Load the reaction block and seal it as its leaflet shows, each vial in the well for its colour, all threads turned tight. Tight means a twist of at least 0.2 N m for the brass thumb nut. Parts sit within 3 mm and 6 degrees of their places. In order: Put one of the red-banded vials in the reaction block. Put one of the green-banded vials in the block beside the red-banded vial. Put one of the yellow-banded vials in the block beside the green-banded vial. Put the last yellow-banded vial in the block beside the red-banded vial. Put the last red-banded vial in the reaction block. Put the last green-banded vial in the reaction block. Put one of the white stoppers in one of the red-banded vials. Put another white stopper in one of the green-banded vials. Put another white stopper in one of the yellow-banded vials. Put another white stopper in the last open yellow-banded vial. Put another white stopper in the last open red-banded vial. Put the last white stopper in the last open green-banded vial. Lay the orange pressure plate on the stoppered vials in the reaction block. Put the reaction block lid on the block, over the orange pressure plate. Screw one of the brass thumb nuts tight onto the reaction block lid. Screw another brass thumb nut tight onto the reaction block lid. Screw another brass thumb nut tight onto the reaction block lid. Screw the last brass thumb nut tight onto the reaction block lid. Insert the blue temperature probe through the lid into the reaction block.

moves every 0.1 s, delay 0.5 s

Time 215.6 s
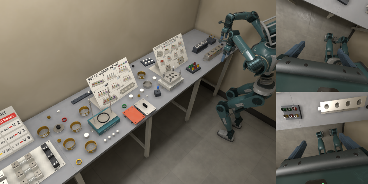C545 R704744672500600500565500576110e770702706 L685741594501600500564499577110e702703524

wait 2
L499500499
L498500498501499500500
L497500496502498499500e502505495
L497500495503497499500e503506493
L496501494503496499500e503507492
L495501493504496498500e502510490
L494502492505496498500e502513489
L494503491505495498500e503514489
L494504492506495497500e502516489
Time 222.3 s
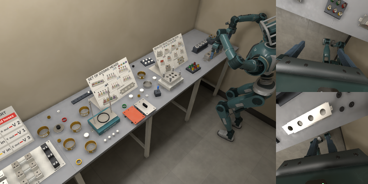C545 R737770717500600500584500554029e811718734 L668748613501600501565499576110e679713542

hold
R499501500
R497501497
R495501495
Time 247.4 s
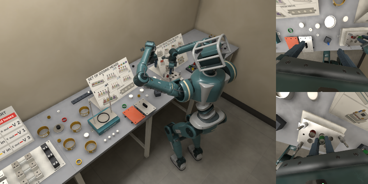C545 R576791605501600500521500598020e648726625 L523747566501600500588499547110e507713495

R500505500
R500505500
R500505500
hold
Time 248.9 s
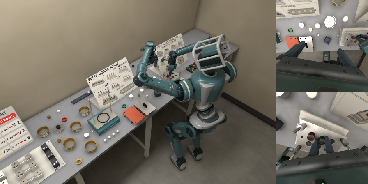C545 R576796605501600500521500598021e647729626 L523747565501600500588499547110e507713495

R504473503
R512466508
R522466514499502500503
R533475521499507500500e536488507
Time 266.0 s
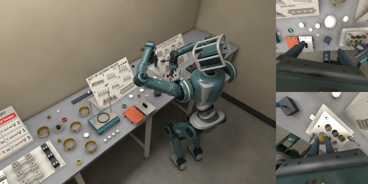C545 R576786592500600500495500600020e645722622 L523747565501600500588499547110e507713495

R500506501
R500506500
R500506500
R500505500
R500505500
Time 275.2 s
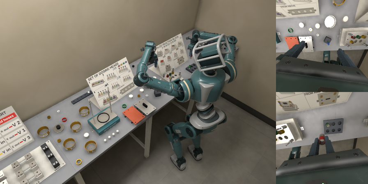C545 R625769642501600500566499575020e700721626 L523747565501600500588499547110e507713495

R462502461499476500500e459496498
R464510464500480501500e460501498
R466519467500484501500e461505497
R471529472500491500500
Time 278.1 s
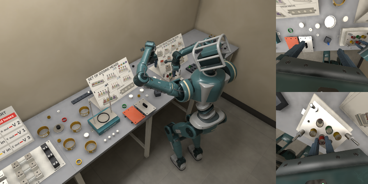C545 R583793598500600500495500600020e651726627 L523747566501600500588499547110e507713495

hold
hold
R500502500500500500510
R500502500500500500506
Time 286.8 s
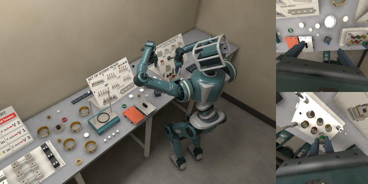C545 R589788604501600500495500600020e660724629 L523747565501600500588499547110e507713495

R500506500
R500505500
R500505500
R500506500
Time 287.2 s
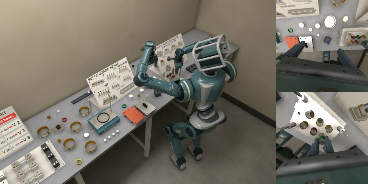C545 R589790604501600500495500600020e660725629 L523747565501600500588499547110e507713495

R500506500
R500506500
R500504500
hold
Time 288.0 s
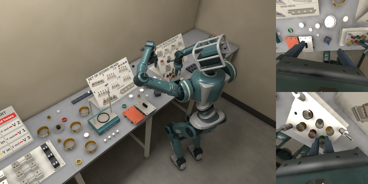C545 R589795604501600500495500600020e659728629 L523747566501600500588499547110e507713495

hold
R500497500 L500500500500497500460
R500487500e502490498 L500501500500486500460
R501476501 L500502499501474500460
R506468504 L501503498501466501460
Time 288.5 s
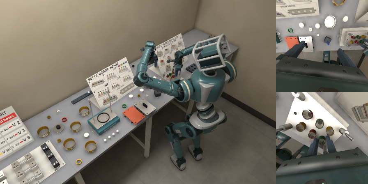C545 R589796604501600500495500600027e659728629 L523747566501600500588499547110e507713495

R513465507 L501503498501461501460e503496496
R524471514 L501503499501460501460
R534479521 L501503499500460501460
R539484525e544496501 L501503499500460501467
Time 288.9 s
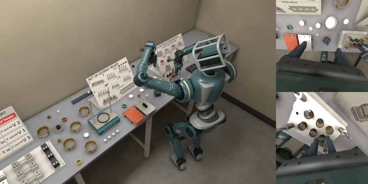C545 R589792604501600500495500600027e659726629 L523748566501600500580499560094e507713495

R540485525e545497499 L500503498500459501500e499501500
R541485525e544500497 L500503498500459501500
R540486525 L500504498500460501500
R540485525 L501503498500459501500e500501501
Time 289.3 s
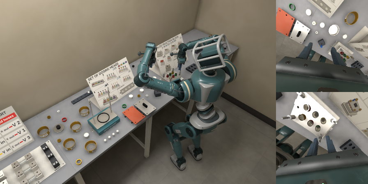C545 R597779609500600500495500600027e667720629 L524749565498600501534499594058e507712493

R540485524 L501503498500459501500
R538486523 L501504498499459500500
R534487522 L501503498499459500500
R526490517e520501492 L501503498499459501500e499500502
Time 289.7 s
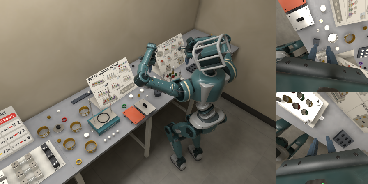C545 R615772620500600500495500600027e687720629 L524751564496600499474500597029e508711493

R517494511 L501503497498460501500
R509497505 L501504497497460500500
L501503497495460500500
L502503497494460499500
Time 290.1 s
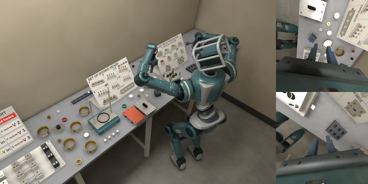C545 R632766631500600500495500600027e704723625 L524752563497600496423500563029e508711494

L503503497494460498500e499502505
L503503497492460497500
L503503497491461496500
L504502498491461494500
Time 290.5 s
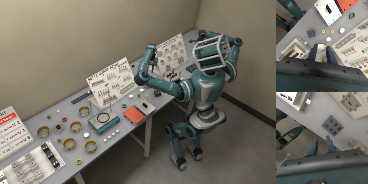C545 R638763635501600500495500600027e711723623 L525753562499600491400500507029e508711495

L505502499492461492500e495510498
L505502499492462490500
L504501500493464488500e493518490
L504500501495471490500e493520490
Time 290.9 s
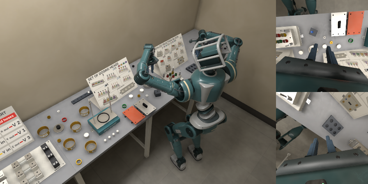C545 R638763635501600500495500600027e711723623 L526755561511598482414501450029e508710497

L503500501497480493500e496514491
R500500500 L502500500499490496500
L500500500
L500500500500500500500
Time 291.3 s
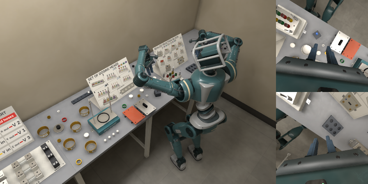C545 R638763635501600500495500600027e711723623 L528755560534592483456500410029e506714496

hold
R500501500 L500501500
R500506500e500504500 L500506500e500505500
R500514500e500513500 L500514500e500513500
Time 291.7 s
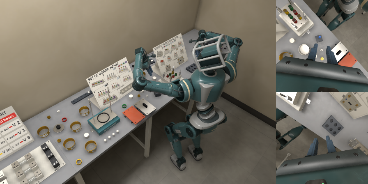C545 R638763635501600500495500600027e711724623 L529755560546588490479500402029e504720492

R500520500e500519500 L500521500e500520500
R500523500e500521500 L500522500e500522500
R500520500e500520500 L500520500e500520500
R500513500e499516500 L500514500e501515500
R500505500 Le501507500
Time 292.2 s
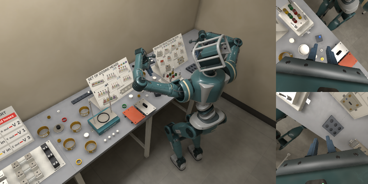C545 R638765635501600500495500600027e711724623 L529757561546588490479500402029e504721492

hold
R500500500
hold
hold
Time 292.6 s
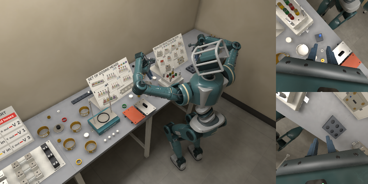C545 R638774635501600500495500600027e711733623 L529767561546588490479500402029e504729492

B500500498
B503500489
B506501475
B510502459
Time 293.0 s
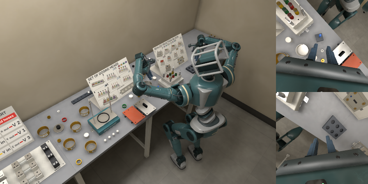C545 R638775635501600500495500600027e710735623 L529767561546588490479500402029e504731492

B513502446
B516502436
B516502432
B517502431
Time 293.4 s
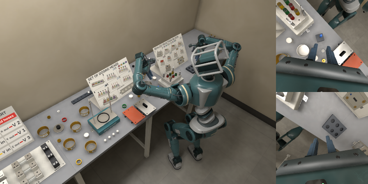C545 R640775635501600500497500600027e712735622 L529767563546588489477500403029e504731494

B516502435
B514501442
B511501453
B508501466
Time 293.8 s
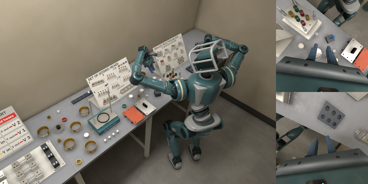C545 R657775637501600500514500599027e723735613 L535767585543588482461500408029e498731518

B504501481
hold
hold
B498499511
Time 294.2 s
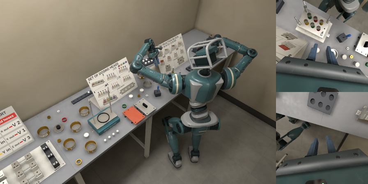C545 R675775636500600500532500595027e737735599 L546767608539588474444500417029e497731551

B497498517
hold
hold
hold
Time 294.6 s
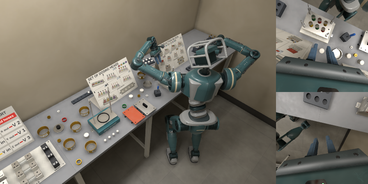C545 R679775635500600500537500593027e740735594 L549767613538588472440500420029e498731561

hold
hold
hold
hold
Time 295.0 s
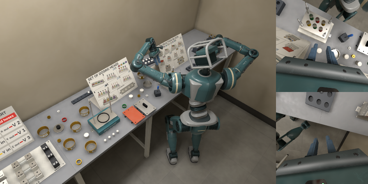C545 R676775636501600500534500594027e739735597 L547767609539588473443500418029e498731556

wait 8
B500500502
B499500506
B498500508
B498499508
B500500499
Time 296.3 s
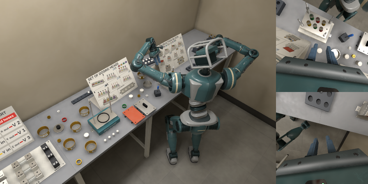C545 R677775636501600500534500594027e739735597 L547767610539588473443500418029e498731556

hold
hold
hold
hold
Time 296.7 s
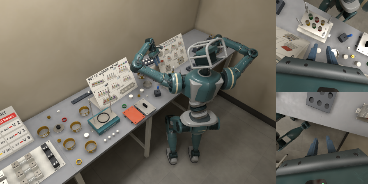C545 R675775636501600500532500595027e738735598 L546767608539588474444500417029e498731554

L494503508500494500500
L487507516500488500500
L482509520500485500500e497509501
L480510522500483500500e496512501
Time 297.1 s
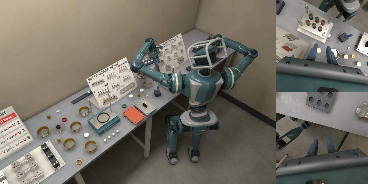C545 R675775636501600500533500595027e738735598 L546767608539588474444500417029e498731554

L479510520500482500500
L477510518500482500500
L476510519501482500500
L476511523501483500500e498509503
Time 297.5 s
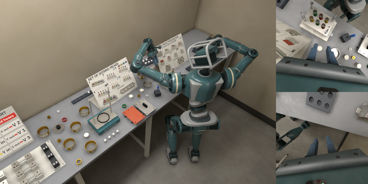C545 R675775636501600500532500595027e738735598 L543769613542588478454500411029e498732554

L481512533500488500500
L489512542500493501500
L494513545500495501500
L494515546500495500500
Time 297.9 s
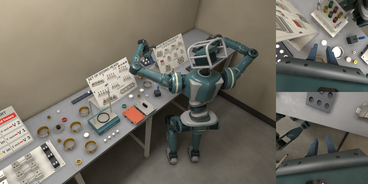C545 R675775636501600500532500595027e738735598 L533773621546588490479500402029e496736554

L494519543500492500500
L496523541501489500500
L496526537501486500500
L496529535501484500500
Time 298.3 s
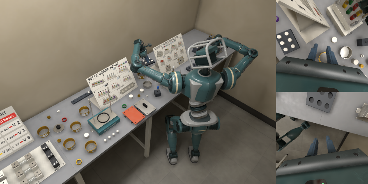C545 R675775636501600500533500595027e738735598 L526778637547588498496500400029e498737561

L496530533501483501500
L496529531500483501500
L497524525500486500500
L498517518501490500500
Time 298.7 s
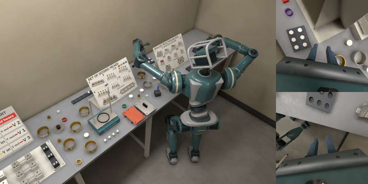C545 R675775636501600500532500595027e738735598 L523787655547588504509499400029e505738577

L499509510501494500500
hold
hold
hold
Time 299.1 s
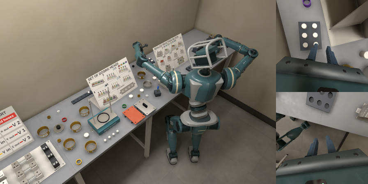C545 R675775636501600500532500595027e738735598 L521800668544588515533499406029e510744586

L502510502
L503519504
L502521503
L501516501
L500510500
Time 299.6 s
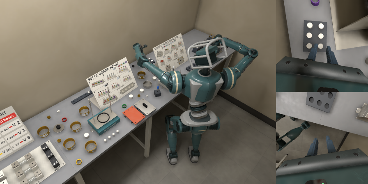C545 R675775636501600500532500595027e738735598 L520803672543588519540500408029e512747589

hold
hold
L501500500500500500484
hold
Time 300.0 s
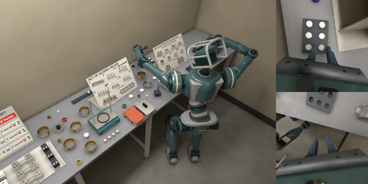C545 R675775636501600500532500595027e738735598 L521809673543588519540500408029e513750590

hold
hold
hold
L500500500500500500492
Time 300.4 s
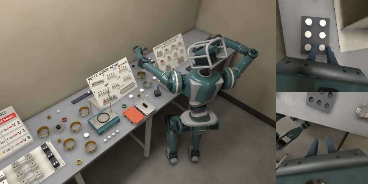C545 R675775636501600500532500595027e738735598 L521812673543588519540500408029e513751590

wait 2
L500492500e501493499
L500484499e500489498
L501476495500502500500e498485494
L501472489500503500500e493484489
L503466481500505500500
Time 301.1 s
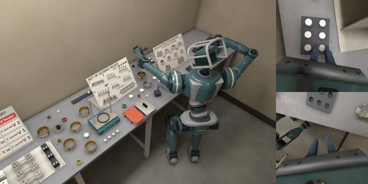C545 R675775636501600500532500595027e738735598 L521812673543588519540500408019e513751590

L504462473500508500500
L504459469500509500500
L504459468499509500500
L504461468499509500500e488492476
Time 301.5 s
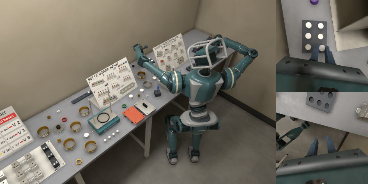C545 R675775636501600500532500595027e738735598 L522804672543588518539500408019e512747589

L505461467500509500500
L507464464500511500500
L511469462499513500500
L515476459499516500500
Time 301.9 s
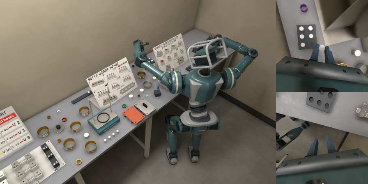C545 R675775636501600500532500595027e738735598 L523787660545588514529501404019e506738579

L518482457499518500500
L521489457499519500500
L523495460499519499500
L526501464499520499500
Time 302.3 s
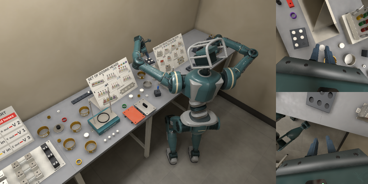C545 R675775636501600500532500595027e738735598 L526772645546589507514501401019e501735568

L528506469499520499500e498500494
L531511475499519500500
L534514479500519500500
L536518482500519500500
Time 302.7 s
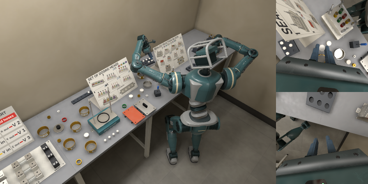C545 R675775636501600500532500595027e738735598 L534765627546589495488500401019e498735559

L537519483500519499500
L534520483499519499500
L530520483500519499500
L524520481500519499500
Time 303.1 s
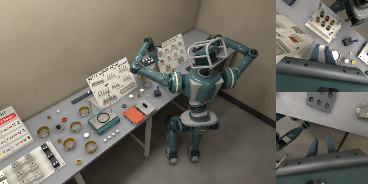C545 R675775636501600500532500595027e738735598 L547768614542589481459500409019e497736556

L516518480500518500500e506496510
L509515483500514500500e504498506
L505510487500510500500
L502505493500506500500
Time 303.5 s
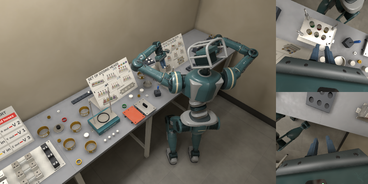C545 R675775636501600500533500595027e738735598 L563777607535588469435499424019e499735562

L500502498
hold
hold
hold
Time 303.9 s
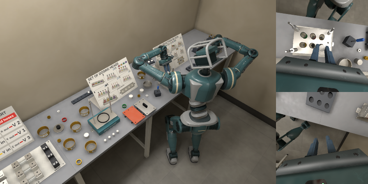C545 R675775636501600500532500595027e738735598 L569784599527588462419500442019e501734567

L500501501
L500504503
L500505503500500499500
L500505502
L500505501
L500506500
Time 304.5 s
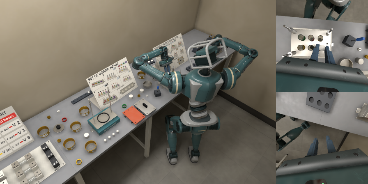C545 R675775636501600500532500595027e738735598 L569785598525588461416500445019e501735568

L500506500
L500506500
L500505500
L500503500
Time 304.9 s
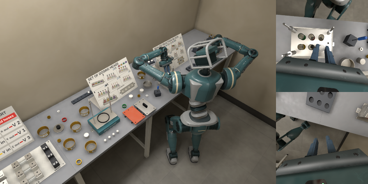C545 R675775636501600500532500595027e738735598 L569787599526588461416500445019e501735568

L500500500
hold
hold
hold
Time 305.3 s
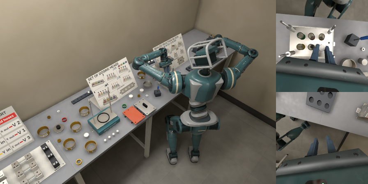C545 R675775636501600500532500595027e738735598 L569790599526588461417500445019e501736568

hold
hold
L500500500500500500510
L500500500500500500508
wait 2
L500496501500498500500
L498486503500496500500
